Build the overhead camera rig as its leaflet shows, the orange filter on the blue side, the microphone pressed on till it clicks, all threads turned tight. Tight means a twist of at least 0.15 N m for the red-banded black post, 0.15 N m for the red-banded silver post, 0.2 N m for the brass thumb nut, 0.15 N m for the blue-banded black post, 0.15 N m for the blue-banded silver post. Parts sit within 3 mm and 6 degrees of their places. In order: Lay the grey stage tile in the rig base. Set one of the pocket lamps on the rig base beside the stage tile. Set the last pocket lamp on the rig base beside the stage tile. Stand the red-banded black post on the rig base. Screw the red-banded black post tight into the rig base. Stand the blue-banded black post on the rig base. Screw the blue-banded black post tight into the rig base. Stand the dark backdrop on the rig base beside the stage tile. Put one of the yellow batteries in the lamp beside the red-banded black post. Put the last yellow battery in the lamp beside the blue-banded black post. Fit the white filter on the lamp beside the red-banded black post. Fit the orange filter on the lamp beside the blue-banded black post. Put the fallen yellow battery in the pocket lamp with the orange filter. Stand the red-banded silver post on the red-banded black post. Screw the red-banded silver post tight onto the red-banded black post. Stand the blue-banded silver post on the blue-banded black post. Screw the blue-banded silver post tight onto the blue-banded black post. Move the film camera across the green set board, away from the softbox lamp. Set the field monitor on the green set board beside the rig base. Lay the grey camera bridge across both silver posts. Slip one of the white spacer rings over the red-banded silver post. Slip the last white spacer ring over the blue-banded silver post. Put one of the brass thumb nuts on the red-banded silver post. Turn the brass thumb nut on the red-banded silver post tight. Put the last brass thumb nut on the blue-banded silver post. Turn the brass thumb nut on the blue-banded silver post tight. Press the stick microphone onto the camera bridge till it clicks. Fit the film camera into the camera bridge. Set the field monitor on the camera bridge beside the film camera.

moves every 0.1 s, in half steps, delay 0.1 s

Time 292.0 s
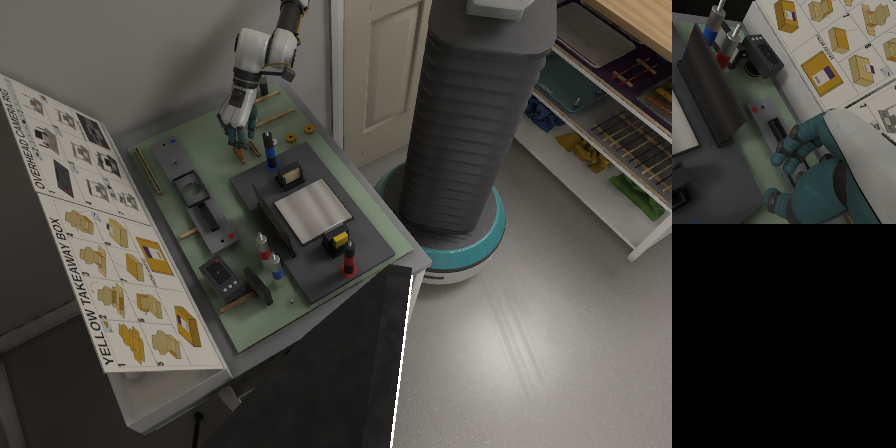C558 R437743456498600499456498410021t515529624i524565626m506565626r490540566l479539559e478692554

R470528557500540500500
R469524555500540500500
R471524556503540500500
R472530554503540500500
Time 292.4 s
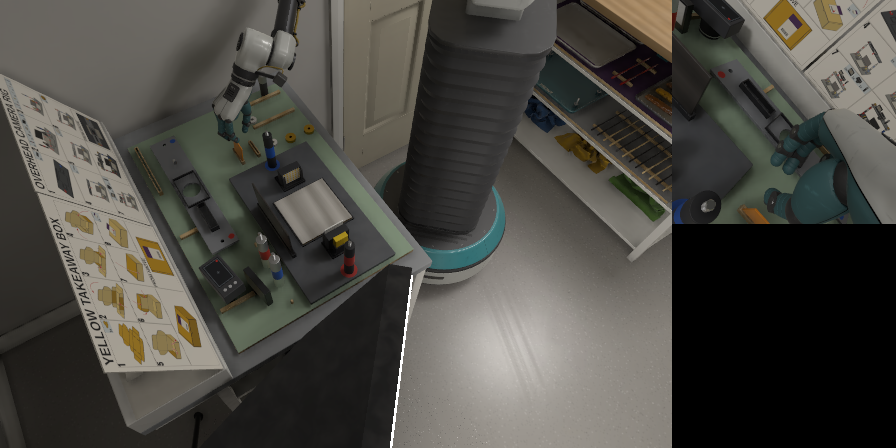C558 R430749468499600499433499426021t515529624i524565626m506565626r490540566l479539559e476685561

R475538551500536500500
R481546536500526500500
R491548518
R501534506500504500500
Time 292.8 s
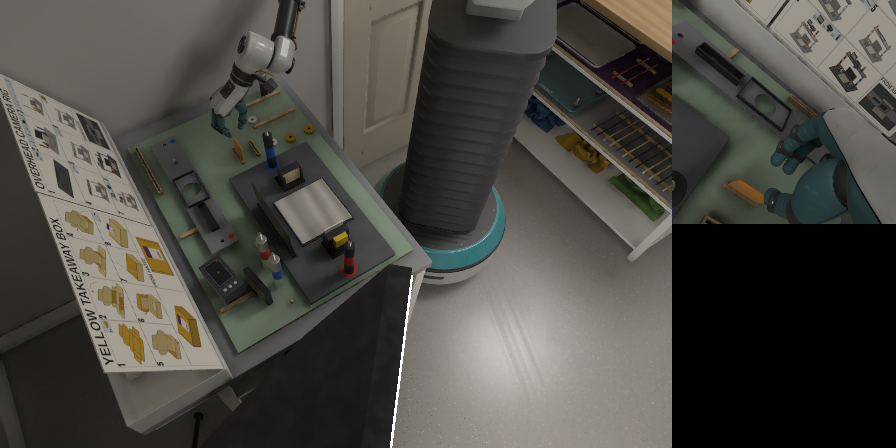C558 R425757477499600500417499444021t515529624i524565626m506565626r490540566l479539559e478688564

hold
hold
hold
hold
hold
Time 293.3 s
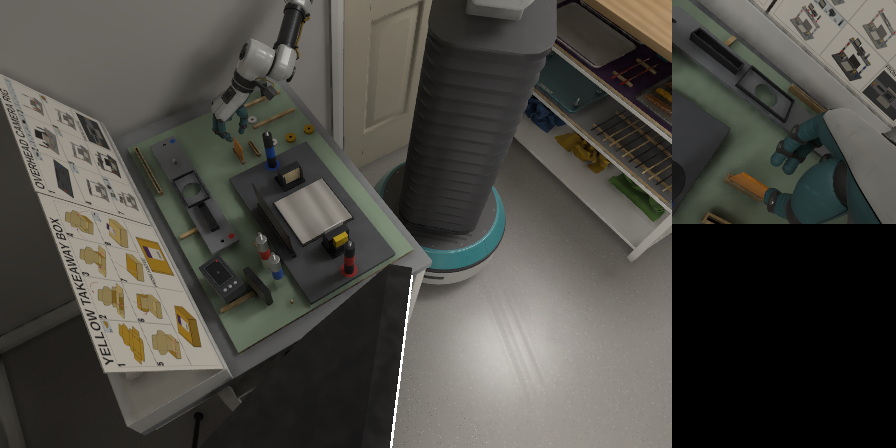C558 R424762478499600500416499445021t515529624i524565626m506565626r490540566l479539559e481694563

R501496498
hold
hold
R503496500
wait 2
R504516498500502500500
R506534499
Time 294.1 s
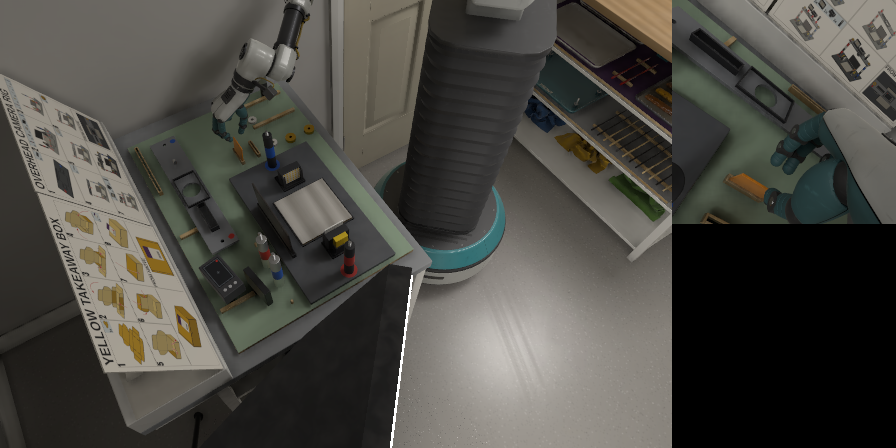C558 R424761478499600500416499445021t515529624i524565626m506565626r490540566l479539559e481695563

R507546498
R504538498
R504524498
hold
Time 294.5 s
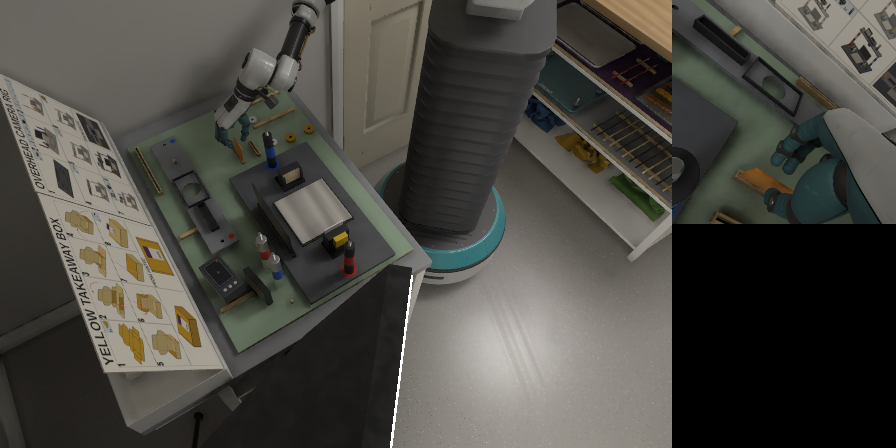C558 R425769478500600500416500446021t515529624i524565626m506565626r490540566l479539559e486704560

hold
Rt500505500i500494500m500494500
hold
Rt500505500i500494500m500494500
